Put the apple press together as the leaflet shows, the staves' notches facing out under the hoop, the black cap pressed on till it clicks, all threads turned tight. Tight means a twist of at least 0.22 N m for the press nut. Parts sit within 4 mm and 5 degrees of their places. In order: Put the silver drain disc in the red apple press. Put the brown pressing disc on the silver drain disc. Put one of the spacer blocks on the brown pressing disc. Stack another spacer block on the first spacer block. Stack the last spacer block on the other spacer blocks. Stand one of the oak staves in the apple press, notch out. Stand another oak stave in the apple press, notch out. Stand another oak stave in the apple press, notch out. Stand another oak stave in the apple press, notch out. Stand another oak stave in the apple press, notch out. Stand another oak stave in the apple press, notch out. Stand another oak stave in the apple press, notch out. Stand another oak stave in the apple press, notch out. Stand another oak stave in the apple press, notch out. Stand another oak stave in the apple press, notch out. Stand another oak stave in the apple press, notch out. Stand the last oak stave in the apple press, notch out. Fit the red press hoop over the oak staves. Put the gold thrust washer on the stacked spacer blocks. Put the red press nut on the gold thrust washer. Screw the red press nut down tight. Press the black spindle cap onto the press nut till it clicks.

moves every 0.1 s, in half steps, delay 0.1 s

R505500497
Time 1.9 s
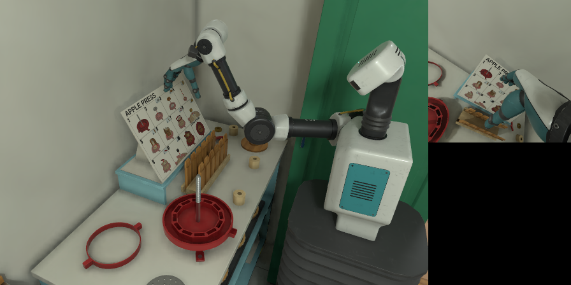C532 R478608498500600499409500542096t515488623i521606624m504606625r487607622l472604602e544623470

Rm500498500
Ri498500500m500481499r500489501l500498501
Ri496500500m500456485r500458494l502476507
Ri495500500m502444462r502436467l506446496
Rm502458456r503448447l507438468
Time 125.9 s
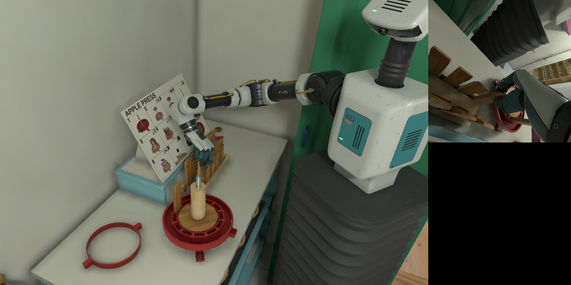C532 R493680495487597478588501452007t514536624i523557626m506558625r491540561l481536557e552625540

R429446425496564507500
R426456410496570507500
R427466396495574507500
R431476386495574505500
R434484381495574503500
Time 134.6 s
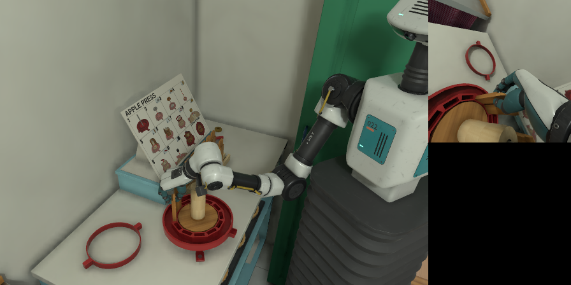C532 R473680445497597523400498497007t514536624i523557626m506558625r491540561l481536557e570667453

hold
Rt502518494i498490497m500492497l500499500
Rt501506498i499497499m500497499l500500501
Rt500499500i500501500m500501500l500501500
Rt500497500i500503500m500503500l500501500
Rt500496500i500505500m500505500
Rt501491500i500512499m500511500r500500502l500501501
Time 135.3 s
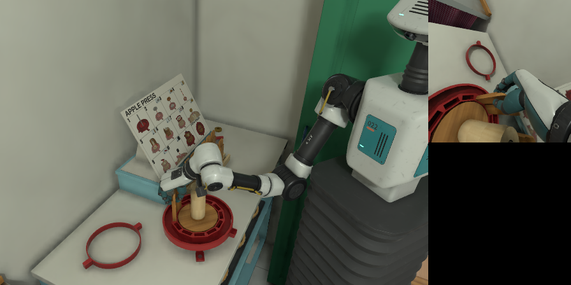C532 R473680445497597523400498497012t514533624i523559626m507560625r491540561l480537557e570667453

Rt501493500i500509499m500507500r500500503
Ri500505499r500501503l500501501
Rt500499500r500500502l500501501
Rm500499500r500500502
Rl500501501
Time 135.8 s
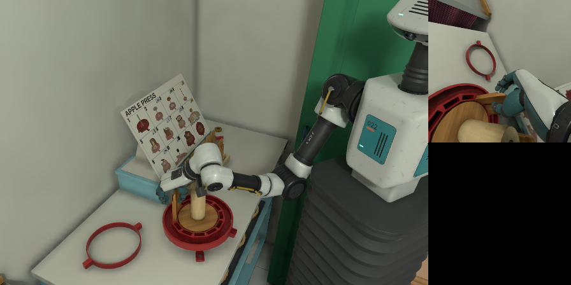C532 R473680445497597523400498497027t515526624i523568625m507567625r491540565l479538559e570667453

hold
Rr499500501l500501501
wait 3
R505496497
R505474497
R504450499500498502500
R504434503500488502500
R505432507500474500500
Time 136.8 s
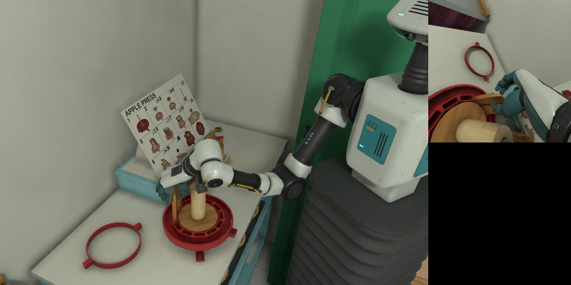C532 R473674446496597523400497496027t515526625i523568625m507567625r490540566l479539560e567666453

R507446518500450500500
R509464526502432500500
R512478533502422500500
R514480533500418498500
R515486536500418498500
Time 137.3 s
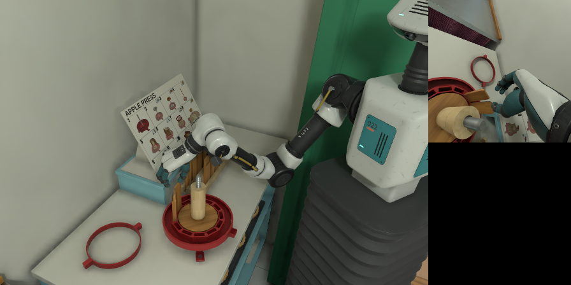C532 R474663452485597519414497449027t515526624i523568625m507567625r490540566l479539560e561663480

R517492538500418500500
R520500543500418500500
R525508550500418498500
R528516556498420498500
R530524565498420500500
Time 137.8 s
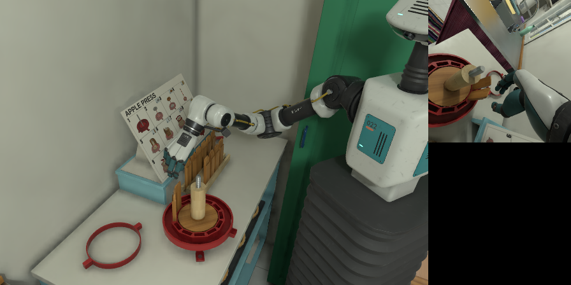C532 R478663462476597508469500405027t515526624i523568625m507567625r490540566l479539560e561636523

R533528572498420500500
R535532578500420500500
R541530583500420500500
R548530589498420502500
R556526597498420500500
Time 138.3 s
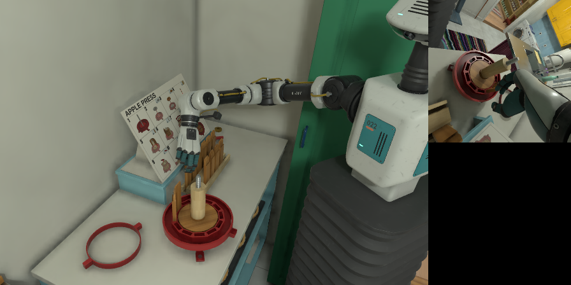C532 R484669478476597493530500405027t515526624i523568625m507567625r490540566l479539560e561621532

R563526602500420500500
R564520600502424500500
R563518596502430500500
R552514578502446500500
R540510555502464500500
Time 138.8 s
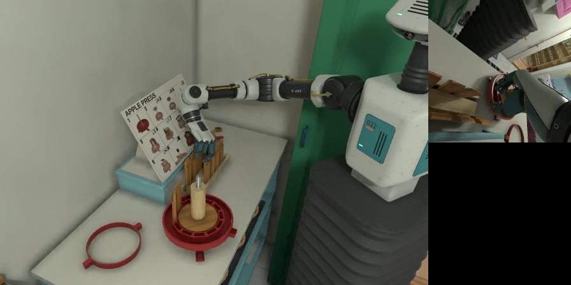C532 R496675500486596478582500443027t515526624i523568625m507567625r490540566l479539560e561618533

R525504529502482500500
hold
hold
R510498502
hold
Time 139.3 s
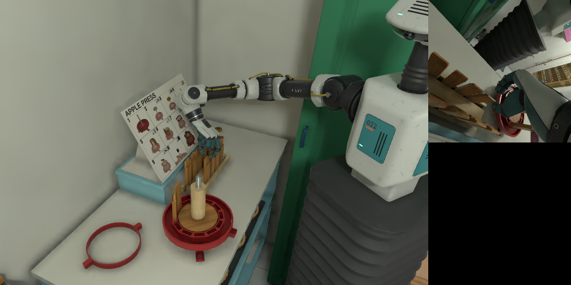C532 R500677507490597476591499458027t515526624i523568625m507567625r490540566l479539560e561618534

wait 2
R511512504501500504500
R511528506
R511546504
R510552502
R508546500502500502500
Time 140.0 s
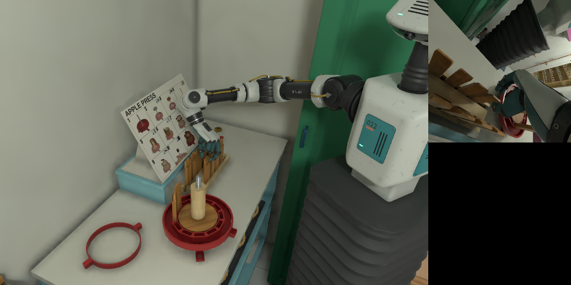C532 R501684508489597476591500458027t515526624i523568625m507567625r490540566l479539560e562624532

R508530500
R508514500
hold
hold
hold
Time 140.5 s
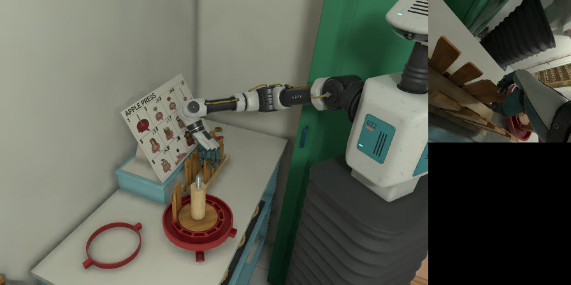C532 R501690508489597477591500459027t515526624i523568625m507567625r490540566l479539560e562628530

R508498502t500506500i500496500m500495500
hold
R508498502m500495500
Rt500505500i500496500m500495500
Rt500505500i501496500m500495500
Rt500505500i500496500m500495500
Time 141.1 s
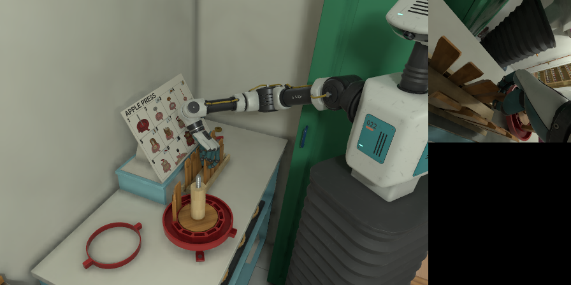C532 R501690508489597477591500459015t515532625i523564625m507561625r490540566l479539560e562628530

Rt500503500i500496500m500497500
Rt500500499i500496500m500500499
Rt500500499i500495500m500501499
Rt501507498i500499499m499496499
Rt502517495i499496498m499492497r500500498l500500498
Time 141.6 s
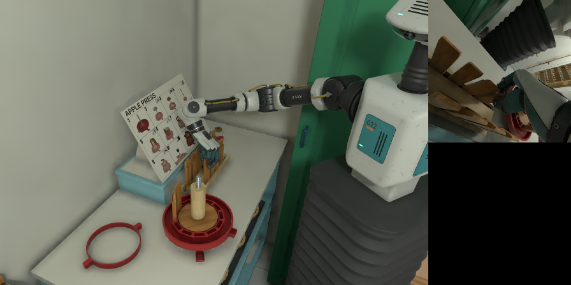C532 R501690508489597477591500459010t515533624i524558626m507559625r490540566l479539560e562628530

Rt503525491i498493496m499489495r500500497
Rt502524491i498490496m499488495l501500497
Ri498489496r500500497
Rr500500497l501501497
R507496504m500488494
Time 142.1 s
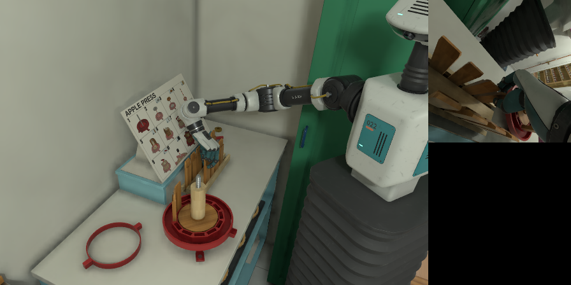C532 R501690508489597477591500459007t515537624i523559625m505558626r490540562l479540556e562628530

Rr500500497l500500498
Rr500501497l500500498
hold
Rr500501498l500501498
hold
Rr500501498l501499502
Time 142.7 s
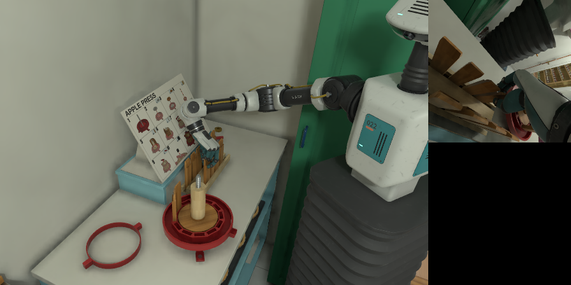C532 R501690508489597477591500459007t515537624i523559625m506557625r490541558l478541552e562628530

Rl501499502
Rl501499502
Rl501499502
hold
Rl501499501
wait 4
R508478502
R506460499
R501448496502508502500
R493450484501516504500
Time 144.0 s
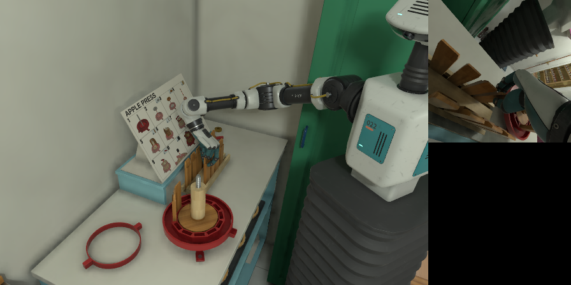C532 R500685508489597477591500459007t515537624i524559625m506557625r490542557l479538555e562623532

R471454462501534504500
R451460437499550506500
R435462418499566506500
R430462409499572506500
R430462402499574506500
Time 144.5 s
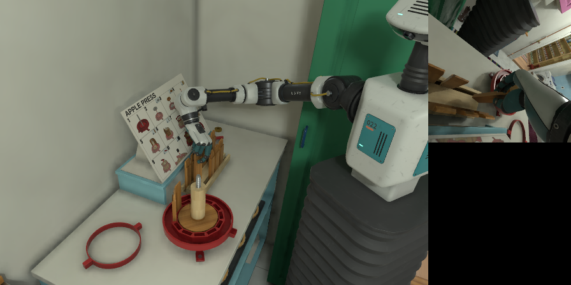C532 R488675494479596483569503428007t515537624i524559625m506557625r490542557l479538555e559624529

R431464397499576506500
R436468391497576504500
R439470386495576503500
R441474384495574505500
R441476384495574505500
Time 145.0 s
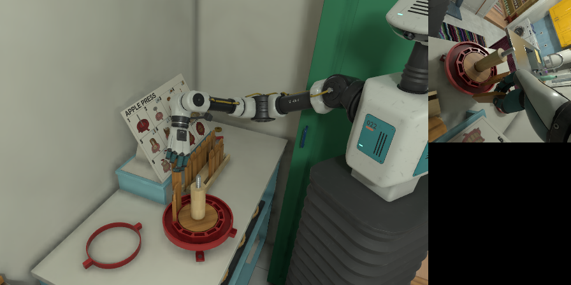C532 R471667469471596498512502401007t515537624i524559625m506557625r490542557l479538555e554640513

R444478383495574503500
R448480382495576503500
R473490391498574502500
R504502407498572500500
R548522432501568496500
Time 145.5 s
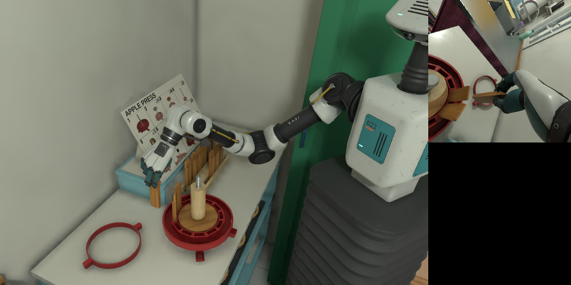C532 R459663443474596512450497413007t515537624i524559625m506557625r490542557l479538555e551657472

R580536457503560495500
R584540478503546495500
R568534487503534496500
R538526491503518496500
R520522492
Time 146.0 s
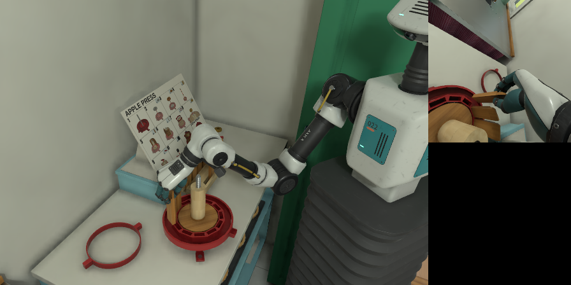C532 R475670435484597521419499441007t515537624i524559625m506557625r490542557l479538555e567666454

R507514495502502498500
hold
hold
hold
hold
hold
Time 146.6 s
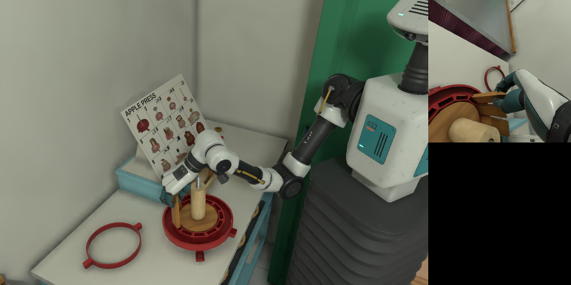C532 R476672435486597522418501443007t515537624i524559625m506557625r490542557l479538555e568666454

hold
hold
R503500495
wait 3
R505502497
R505504497500496502500
R506504499
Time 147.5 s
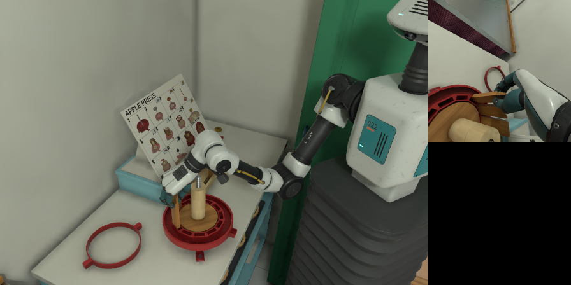C532 R476672435486597522418501443007t515537624i524559625m506557625r490542557l479538555e568666454

R508504500502496500500
R508506500502496500500
R509506498502496500500
R507506497502496500500
R507504497502496500500
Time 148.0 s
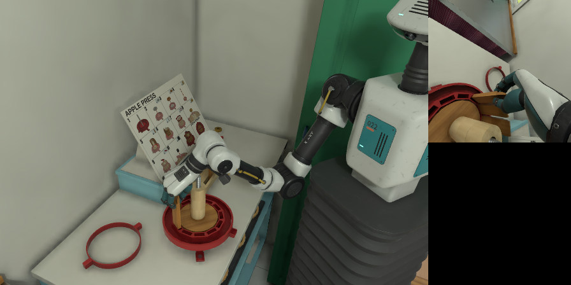C532 R476673435485596522420501440007t515537624i524559625m506557625r490542557l479538555e569667455

R506506499502496502500
R506508499
R505510497500498500500
R505510497
R503510496
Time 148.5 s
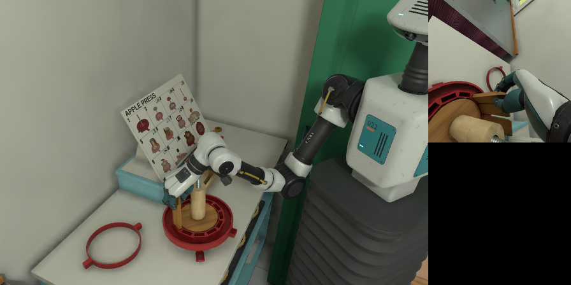C532 R477675436484596522421501438007t515537624i524559625m506557625r490542557l479538555e570668456

R505512497
R505512497
R505512497
R503512496
R503512496
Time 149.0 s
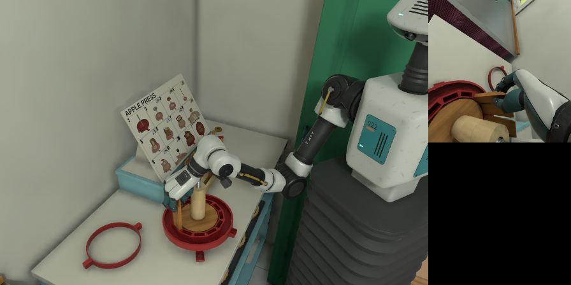C532 R477677436484596522421501438007t515537624i524559625m506557625r490542557l479538555e571668456

R503512496
R505510497
R505508497
hold
hold
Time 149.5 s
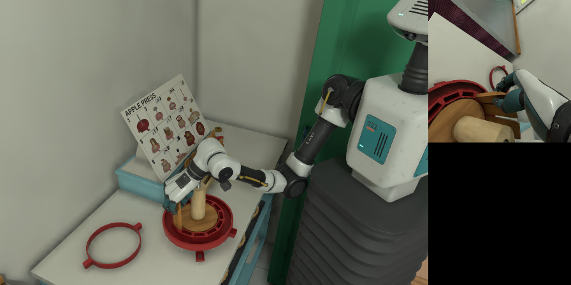C532 R477680436484596522421501438007t515537624i524559625m506557625r490542557l479538555e572669457

Rt501512496i499495498m500494497l500499501
Rt501500500i500500501m500499500l500500501
Rt500498500i500502500m500502500l500501500
Rt500496500i500504500m500504500l500501499
Rt500491499i500509499m500510499r500499502l500500501
Rt500491500i500509500m500509500
Rt500494500i500504500m500505500r500499506
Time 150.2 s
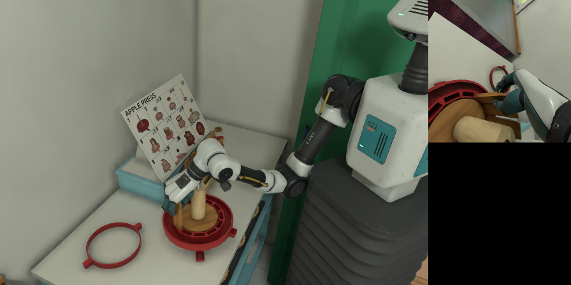C532 R477680436484596522421501438024t515528624i524567625m506566625r490541558l478538556e572669457

Rr500499504l501500502
hold
Rt500501500r500500502
Rr500500502l500501501
Rr500500502
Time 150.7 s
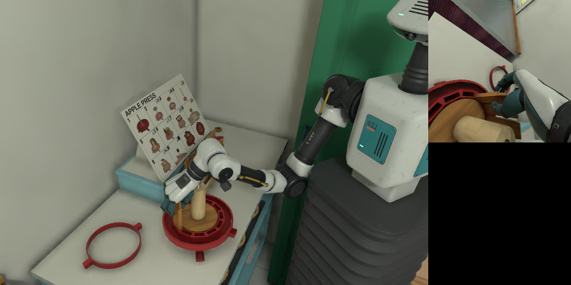C532 R477680436484596522421501438026t515526624i523567625m506567625r490540563l479538558e572669457

Rr500500502l500501501
Rr500500502
R503488496l500500501
R503470496
R502448498
R502432502500502502500
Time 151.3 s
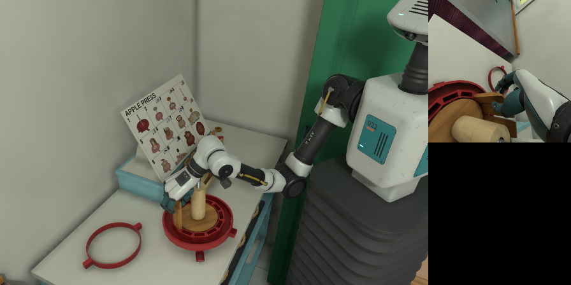C532 R477675436484596522421501438026t515527624i523567625m506567625r490540566l478539560e570668456

R493434523504512503500
R480450557505524503500
R481472588509534504500
R493488607511540506500
R502508602511540504500
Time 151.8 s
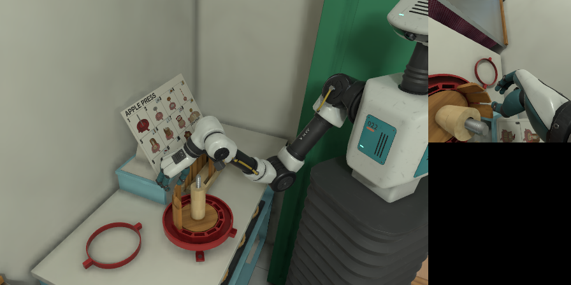C532 R473664452487594530410501456026t515527624i523567625m506567625r490540566l478539560e563665465

R501528586509538504500
R496540560509532504500
R495540538507522504500
R496526518506512501500
hold
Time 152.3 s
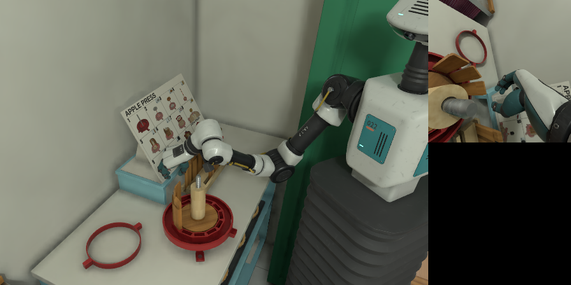C532 R472671467493592538402501479026t515527624i523567625m506567625r490540566l478539560e566666474

hold
hold
hold
B499501499
B494506491
B485516477
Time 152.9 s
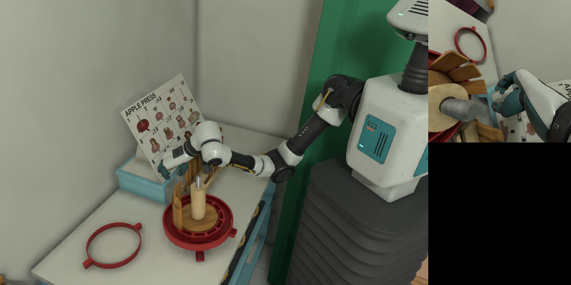C532 R473672469494592539402501480026t515527624i523567625m506567625r490540566l478539560e567666474

R509498496500500502500 B476526462
B471533453
B470534451
R501500494 B473530457
B481520470
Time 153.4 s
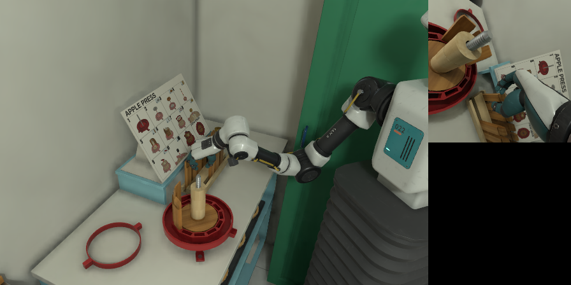C532 R501670482498592539400500495026t515527624i523567625m506567625r490540566l478539560e594666474

hold
hold
hold
hold
hold
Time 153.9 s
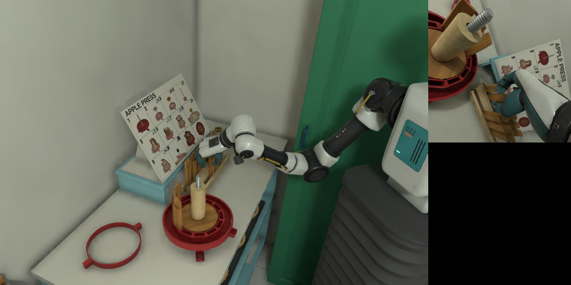C532 R502673486500592539400501498026t515527624i523567625m506567625r490540566l478539560e597666475

hold
hold
hold
hold
hold
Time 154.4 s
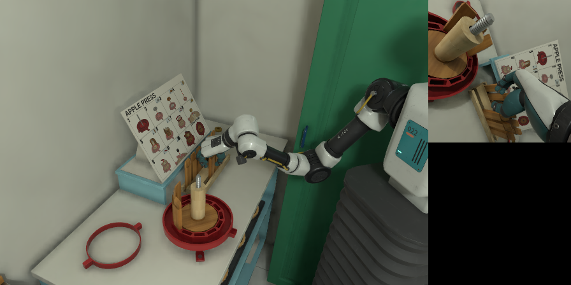C532 R503672485500592539400501498026t515527624i523567625m506567625r490540566l478539560e597666474

R504500503500502500500
R506502520502510500500
R508506544506520499500
R506512575511532498500
R505514599511540498500
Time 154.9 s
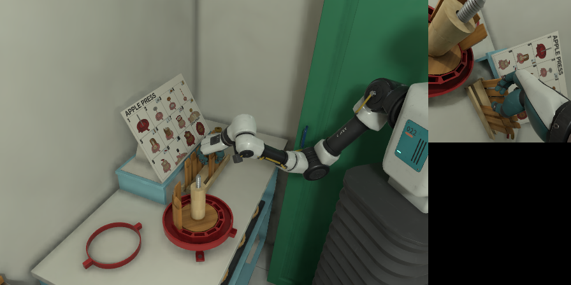C532 R504673493505591542401501510026t515527624i523567625m506567625r490540566l478539560e597665479

R505516609513544498500
R506514603513542498500
R507512579510532500500
R506506552508522500500
R506504524504512499500
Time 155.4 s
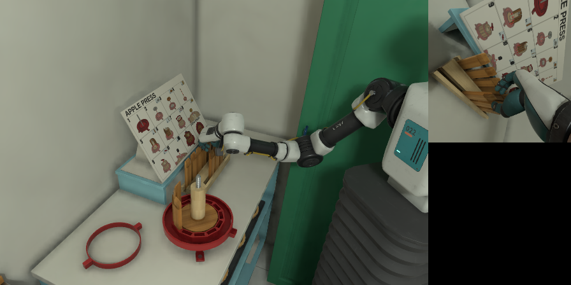C532 R505676516520587545408500540026t515527624i523567625m506567625r490540566l478539560e594660490

R503500507502504500500
hold
hold
hold
R502516498
R502532498
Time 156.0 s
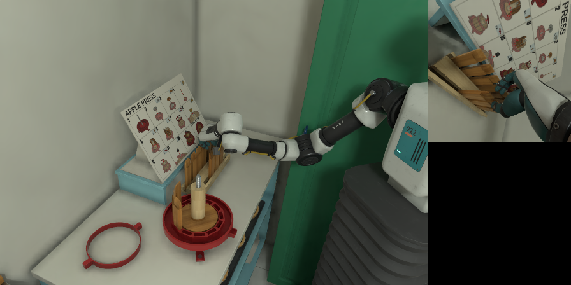C532 R505677518521587545409500542026t515527624i523567625m506567625r490540566l478539560e594660490

R502550498
R503552496
R505548497
R505536497
R503518496
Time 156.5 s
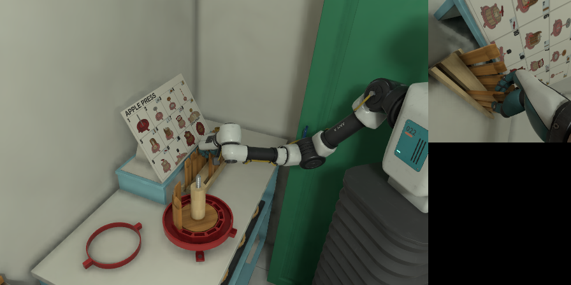C532 R505688518521587545409500542026t515527624i523567625m506567625r490540566l478539560e597662488

R503506496
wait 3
R504498499
R504498501
hold
R502498498
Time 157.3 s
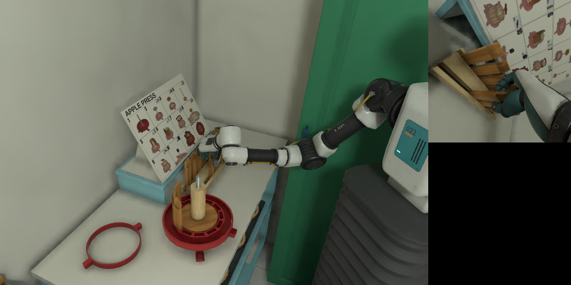C532 R505689518521587545409500542026t515527624i523567625m506567625r490540566l478539560e597662488

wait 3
R503502496t500505500i500496500m500495500
R503504495
Ri500496500m500495500
Rt499504500i500496500m500495500
Rt499504500i500496500m500495500
